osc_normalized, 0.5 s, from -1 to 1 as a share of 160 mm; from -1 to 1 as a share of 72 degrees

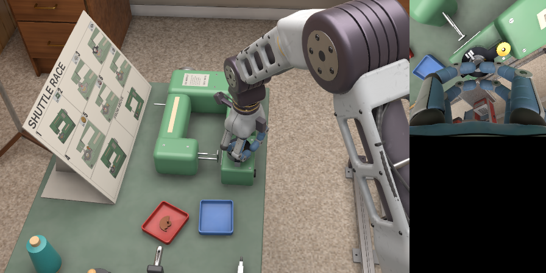R 589 -485 91, 1 -1 -100, -57 -82 0, 5, tips 19 -10 129, 18 11 129, -18 11 131, -18 -11 131. Base. Camera 550 275 999, 11 -65 -75, -99 -12 -4

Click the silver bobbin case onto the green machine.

[0.002, 0.001, 0.209, -0.004, 0.001, 0.002, 0.53, -0.002, -0.087, 0.005, 0.000, 0.070, -0.001, 0.000, 0.072, -0.001, 0.000, -0.071, -0.001, 0.000, 0.000, 0.000]
